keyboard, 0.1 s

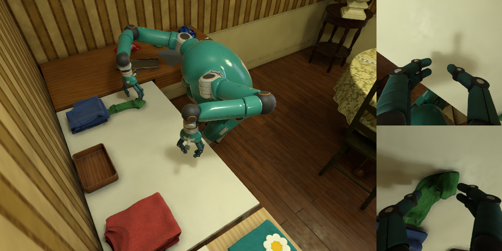R -324 898 1147, 10 99 -5, 89 -11 -43, 69, tips 0 -44 146, 12 43 146, -12 43 147. L 5 857 692, 0 100 1, -97 -1 25, 30, tips 0 24 146, 12 -23 146, -12 -23 147. Base. Camera 958, 0 71 71, 100 1 0

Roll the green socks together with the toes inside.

R> f5 k1 l3
